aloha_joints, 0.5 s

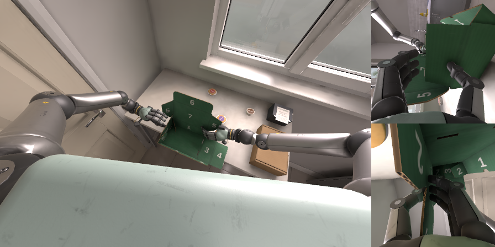R joints 64 50 -125 100 18 15 -31, 451 -61 86, 25 88 -40, -95 31 9, 0, tips 0 -18 142, 23 -3 144, 0 -3 143, -23 -4 143. L joints 62 45 -107 64 -38 79 11, 447 176 135, -33 -93 -13, 4 13 -99, 59, tips 0 39 145, 23 -38 147, 0 -37 146, -23 -38 147. Torso joints 896. Base. Head 7 61. Camera 119 8 755, 48 6 -88, 12 -99 0
[1.090, 0.782, -1.863, 1.121, -0.670, 1.383, 0.195, 0.47, 0.000, 0.039, 0.145, 0.023, -0.038, 0.147, 0.000, -0.037, 0.146, -0.023, -0.038, 0.147, 1.109, 0.881, -2.175, 1.752, 0.313, 0.263, -0.539, 0.00, 0.000, -0.018, 0.142, 0.023, -0.003, 0.144, 0.000, -0.003, 0.143, -0.023, -0.004, 0.143, 0.896, 0.000, 0.000, 0.000, 0.117, 1.066]

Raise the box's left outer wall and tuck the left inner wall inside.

[1.086, 0.777, -1.859, 1.120, -0.668, 1.386, 0.195, 0.47, 0.000, 0.040, 0.145, 0.023, -0.038, 0.147, 0.000, -0.038, 0.146, -0.023, -0.038, 0.147, 1.102, 0.873, -2.177, 1.745, 0.307, 0.261, -0.535, 0.00, 0.000, 0.005, 0.131, 0.023, -0.016, 0.137, 0.000, -0.013, 0.138, -0.023, -0.012, 0.140, 0.896, 0.000, 0.000, 0.000, 0.117, 1.066]
